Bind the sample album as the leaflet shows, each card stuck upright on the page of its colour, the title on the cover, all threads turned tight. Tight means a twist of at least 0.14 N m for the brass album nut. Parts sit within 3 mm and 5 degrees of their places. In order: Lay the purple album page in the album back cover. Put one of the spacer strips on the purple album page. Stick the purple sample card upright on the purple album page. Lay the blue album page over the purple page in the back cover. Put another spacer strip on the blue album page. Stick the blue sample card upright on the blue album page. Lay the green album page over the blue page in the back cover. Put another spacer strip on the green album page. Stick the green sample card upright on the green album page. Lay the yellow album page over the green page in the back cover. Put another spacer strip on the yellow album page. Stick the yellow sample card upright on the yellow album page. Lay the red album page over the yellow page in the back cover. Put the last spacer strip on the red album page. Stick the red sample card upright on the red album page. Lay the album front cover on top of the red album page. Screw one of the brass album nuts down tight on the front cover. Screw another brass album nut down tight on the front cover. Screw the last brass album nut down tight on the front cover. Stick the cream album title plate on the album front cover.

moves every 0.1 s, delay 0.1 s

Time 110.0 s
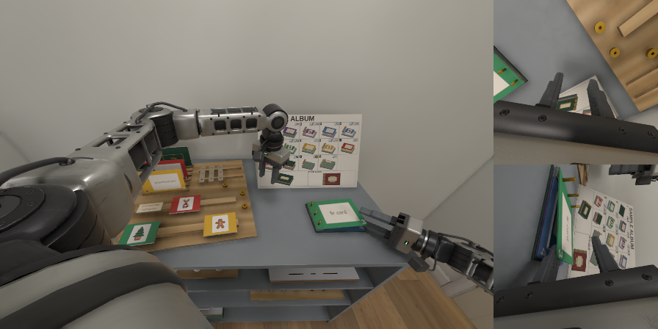C537 R585611328430519569474404499050e592562239 L508596358500600500422500563040e438539335

R508500496 L453503536500476500500e474495494
R512500495 L453503536500477501500
R514500494 L453503536500477501500
R514500492 L453503535500477500500
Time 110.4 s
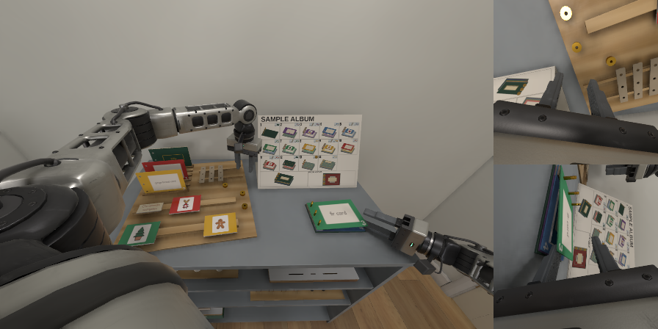C537 R590612326430519569474404499050e588565240 L486598375500600499404500528040e428539332

R512498489 L456503533501478500500
R509497486 L459504531501479500500
R506495484 L470513523500480500500
R503494482e531475475 L484524512500482500500
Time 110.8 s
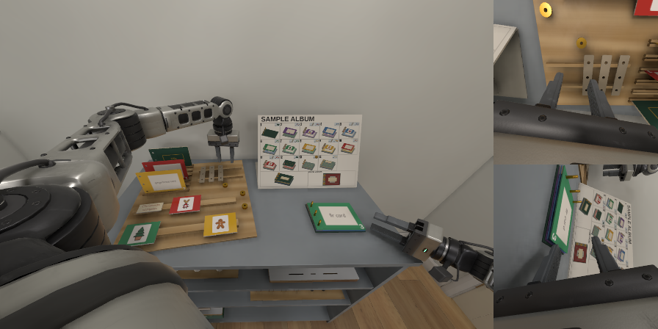C537 R594611322430519569474404499050e596561234 L470599387500600500400500500040e425540331

R502494485e520481482 L495523504500488501500
R502496490 L499511502
R501498495
hold
